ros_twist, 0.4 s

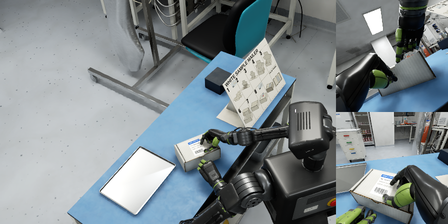R 492 229 91, 3 66 -75, 97 15 17, 17, tips 21 24 125, 15 69 125, 7 43 75, -10 41 66, -21 39 59. L 427 253 51, 83 14 -54, -51 -20 -84, 0, tips 8 -49 122, 19 -41 122, 7 -44 70, -10 -41 63, -22 -39 57. Base. Camera -613 558 1593, 67 -11 -73, -27 -96 -11

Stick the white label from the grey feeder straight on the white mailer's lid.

right_twist: {linear: {x: 0.000, y: 0.000, z: -0.006}, angular: {x: 0.00, y: 0.00, z: 0.00}}
right_gripper: {position: 0.014}
right_thumb: {thumb_x: -0.020, thumb_y: -0.006, thumb_z: -0.002}
right_index: {index_x: -0.002, index_y: 0.002, index_z: 0.000}
right_middle: {middle_x: 0.000, middle_y: 0.000, middle_z: 0.000}
right_ring: {ring_x: 0.000, ring_y: 0.000, ring_z: 0.000}
right_little: {little_x: 0.000, little_y: 0.000, little_z: 0.000}
left_twist: {linear: {x: 0.000, y: 0.000, z: 0.000}, angular: {x: 0.00, y: 0.00, z: 0.00}}
left_gripper: {position: 0.000}
left_thumb: {thumb_x: 0.000, thumb_y: 0.000, thumb_z: 0.000}
left_index: {index_x: 0.000, index_y: 0.000, index_z: 0.000}
left_middle: {middle_x: 0.000, middle_y: 0.000, middle_z: 0.007}
left_ring: {ring_x: 0.000, ring_y: 0.002, ring_z: 0.006}
left_little: {little_x: 0.000, little_y: 0.000, little_z: 0.007}
cmd_vel: {linear: {x: 0.000, y: 0.000}, angular: {z: 0.000}}
